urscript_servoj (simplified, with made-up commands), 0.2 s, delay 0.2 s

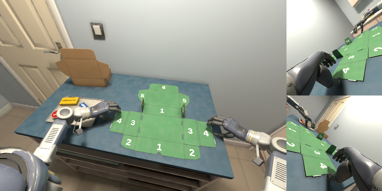R joints 58 28 -33 71 88 -86 -84, 508 -265 894, 33 51 -80, 43 67 60, 49, tips 15 15 125, 21 79 125, 4 79 125, -12 80 122, -27 82 109. L joints 88 37 -79 81 109 -65 -84, 485 260 895, 37 -48 -80, -49 63 -61, 50, tips 14 -14 124, 21 -79 126, 4 -79 125, -12 -80 122, -27 -82 109. Torso joints 601. Base. Head 12 45. Camera 112 17 1465, 69 15 -71, 21 -98 0
right: servoj([1.0165, 0.4834, -0.5693, 1.2373, 1.5428, -1.5073, -1.4709])
right: rq_move(124)
right: set_thumb([0.015, 0.015, 0.125])
right: set_index([0.021, 0.079, 0.125])
right: set_middle([0.004, 0.079, 0.125])
right: set_ring([-0.012, 0.080, 0.122])
right: set_little([-0.027, 0.082, 0.109])
left: servoj([1.5295, 0.6495, -1.3772, 1.4081, 1.9110, -1.1414, -1.4575])
left: rq_move(122)
left: set_thumb([0.014, -0.014, 0.124])
left: set_index([0.021, -0.079, 0.126])
left: set_middle([0.004, -0.079, 0.125])
left: set_ring([-0.012, -0.080, 0.122])
left: set_little([-0.027, -0.082, 0.109])
set_torso([0.601])
set_base([0.000, 0.000, 0.0000])
set_head([0.2105, 0.7835])

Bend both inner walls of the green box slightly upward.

right: servoj([1.0177, 0.4730, -0.5876, 1.2406, 1.5425, -1.4888, -1.4773])
right: set_thumb([0.014, 0.014, 0.125])
right: set_little([-0.028, 0.082, 0.109])
left: servoj([1.5253, 0.6352, -1.3833, 1.4090, 1.8972, -1.1308, -1.4605])
left: rq_move(123)
left: set_thumb([0.015, -0.015, 0.124])
left: set_middle([0.004, -0.080, 0.126])
